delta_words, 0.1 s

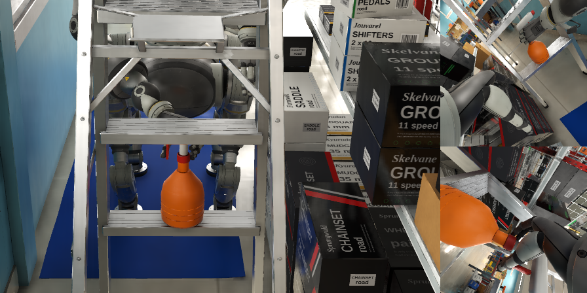R -71 787 1511, -2 34 -94, 100 -1 -3, 54, tips 13 1 106, 18 66 106, 3 67 105, -11 65 102, -23 67 92. L 86 723 1788, 0 100 0, -4 0 100, 81, tips 13 10 103, 18 -89 104, 3 -89 105, -11 -90 102, -24 -88 86. Camera 1327, 1 45 89, 100 -3 0

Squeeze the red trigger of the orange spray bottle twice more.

R right 1 away 1 close 24t500516500i500488498m500495499r500499500l500499500 L right 0
